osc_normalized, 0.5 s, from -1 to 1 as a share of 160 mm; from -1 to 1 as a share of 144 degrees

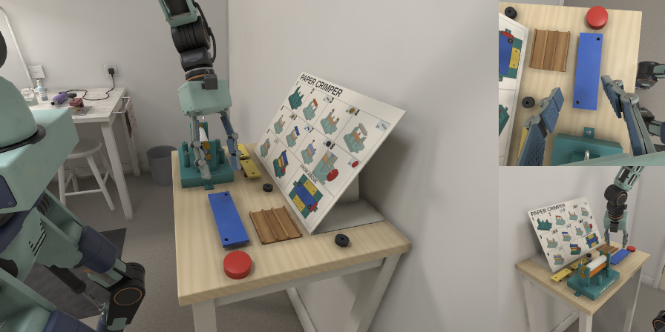R 411 14 115, 12 -41 -90, -93 -36 4, 65. Base. Camera 329 -490 399, 25 84 -49, 96 -27 2

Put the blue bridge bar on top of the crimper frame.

[-0.003, -0.225, -0.327, -0.030, -0.018, -0.120, 0.05, 0.000, 0.000, 0.000]
